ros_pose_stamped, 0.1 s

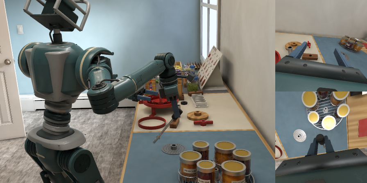R 156 -520 256, 12 -15 -98, -79 -61 0, 23. L 499 -134 171, 25 -96 -10, -97 -26 0, 92. Base. Camera -840 -1188 699, 73 63 -28, 64 -77 -5
right_pose: {position: {x: 0.1560, y: -0.5195, z: 0.2560}, orientation: {x: 0.892, y: -0.441, z: 0.088, w: 0.042}}
right_gripper: {position: 0.0226}
left_pose: {position: {x: 0.4991, y: -0.1343, z: 0.1707}, orientation: {x: 0.586, y: -0.452, z: 0.533, w: 0.410}}
left_gripper: {position: 0.0923}
base: {forward: 0.0000, left: 0.0000, turn_left: 0.000}

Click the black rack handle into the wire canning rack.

right_pose: {position: {x: 0.1667, y: -0.5509, z: 0.2720}, orientation: {x: 0.797, y: -0.574, z: 0.153, w: 0.110}}
right_gripper: {position: 0.0002}
left_pose: {position: {x: 0.4993, y: -0.1347, z: 0.1703}, orientation: {x: 0.586, y: -0.452, z: 0.533, w: 0.409}}
